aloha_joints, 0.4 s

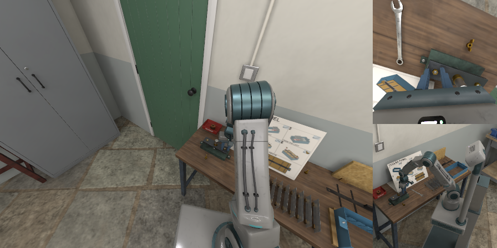R joints -22 33 -25 113 21 39 164, 522 18 69, 0 0 -100, 0 100 0, 26. Torso joints 493. Base. Camera 5 166 711, 72 14 -67, 19 -98 0
[-0.379, 0.569, -0.428, 1.977, 0.372, 0.674, 2.854, 0.23, 0.493, 0.000, 0.000, 0.000]

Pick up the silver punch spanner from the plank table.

[-0.382, 0.533, -0.443, 1.984, 0.349, 0.702, 2.721, 0.27, 0.493, 0.000, 0.000, 0.000]
